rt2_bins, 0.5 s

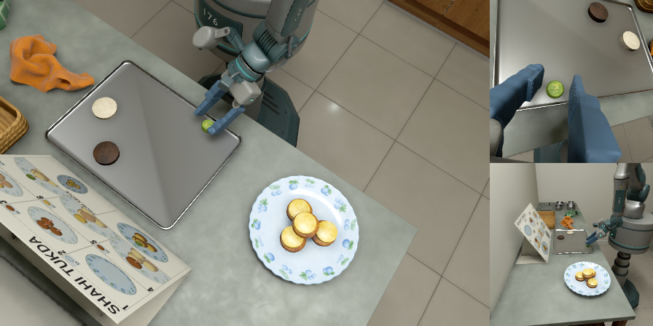R 384 144 869, 62 -27 -74, -31 -95 9, 42. Camera 761 487 1745, -36 -19 -91, -63 77 8

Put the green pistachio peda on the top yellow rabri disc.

0 130 127 121 128 128 128 135
